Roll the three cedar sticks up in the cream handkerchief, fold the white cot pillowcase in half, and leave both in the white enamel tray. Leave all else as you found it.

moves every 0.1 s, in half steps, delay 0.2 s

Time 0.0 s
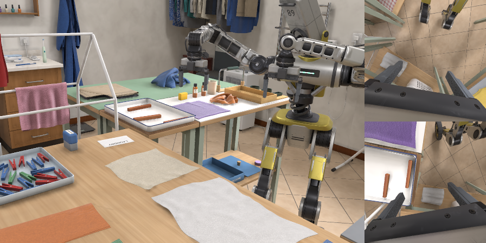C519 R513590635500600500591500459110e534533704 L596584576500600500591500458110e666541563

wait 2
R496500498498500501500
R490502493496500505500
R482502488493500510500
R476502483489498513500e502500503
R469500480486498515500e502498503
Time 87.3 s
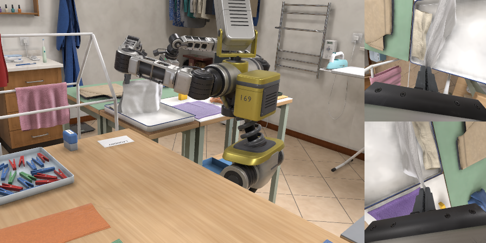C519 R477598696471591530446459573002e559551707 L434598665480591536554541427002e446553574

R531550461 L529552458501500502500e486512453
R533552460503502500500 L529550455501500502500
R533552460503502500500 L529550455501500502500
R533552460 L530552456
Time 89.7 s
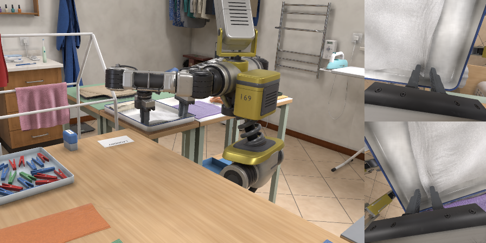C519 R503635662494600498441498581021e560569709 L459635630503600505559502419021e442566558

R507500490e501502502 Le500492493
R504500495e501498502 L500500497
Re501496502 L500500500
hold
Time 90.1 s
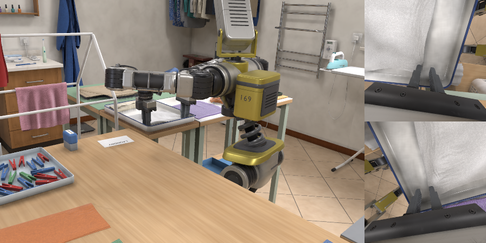C519 R505635659496600497441500581021e560570709 L461635628504600503559500419021e442565557

hold
hold
R500470500 L502470499
R500438497500500500511 L502438496500500500511
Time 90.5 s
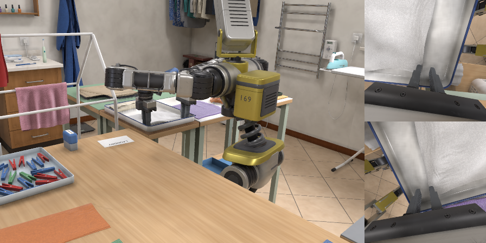C519 R505635659496600497441500581021e560569709 L461635627504600503559500419021e442565557

R506418491 L504416492
R512410486500500500516 L509408489500500500516
R514404482 L514406482
R515408480500500500512e501448494 L515408480499500498512
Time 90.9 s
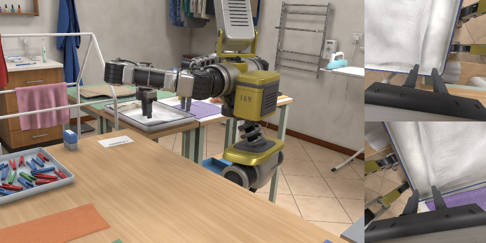C519 R506616657496600497441500581048e561562709 L463616625504600503559500419048e442558554

R512426482 L512424482
R508444487 L509444489500500500500
R504464492 L507466493
R504480495 L504480495
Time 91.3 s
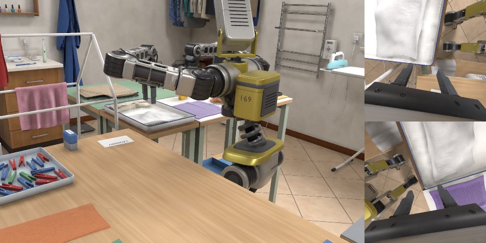C519 R509601654496600497441500581060e561552707 L465601622504600503559500419060e443551551

R502490499 L500490497
hold
hold
hold
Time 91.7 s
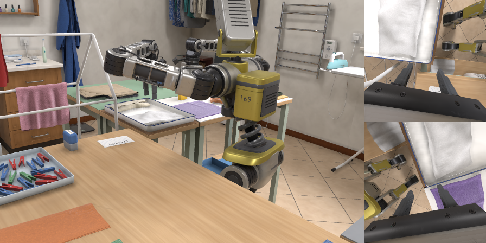C519 R509598653496600497441500581060e561551707 L465598621504600503559500419060e443550550

hold
hold
hold
hold
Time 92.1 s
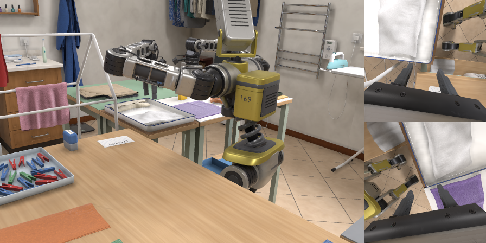C519 R509598653496600497441500581060e561551707 L465599621504600503559500419060e443550550

hold
hold
hold
hold
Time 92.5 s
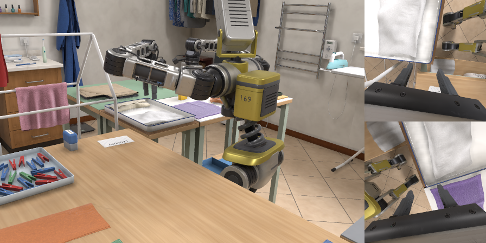C519 R509598653496600497441500581060e561551707 L465599621504600503559500419060e443550550

done
